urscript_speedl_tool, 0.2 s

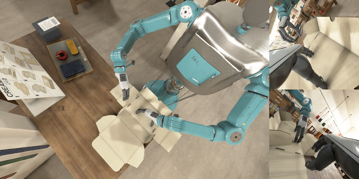R 61 740 240, 6 92 -40, 20 -40 -89, 45, tips 15 17 124, 21 77 125, 4 77 125. L 199 808 110, -18 97 -17, 72 2 -69, 96, tips 13 10 123, 21 -105 124, 4 -106 125. Base. Camera 822, 15 93 34, 99 -16 0

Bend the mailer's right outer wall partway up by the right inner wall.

speedl(in_tool([0.071, -0.153, -0.053, -0.31, -0.26, 0.52]), a=5) # right
rq_move(134) # right
set_thumb([0.000, 0.000, 0.000]) # right
set_index([0.000, 0.000, 0.000]) # right
set_middle([0.000, 0.000, 0.000]) # right
speedl(in_tool([0.000, 0.000, 0.000, 0.00, 0.00, 0.00]), a=5) # left
rq_move(1) # left
set_thumb([0.000, 0.000, 0.000]) # left
set_index([0.000, 0.000, 0.000]) # left
set_middle([0.000, 0.000, 0.000]) # left
set_base([0.000, 0.000, 0.00])
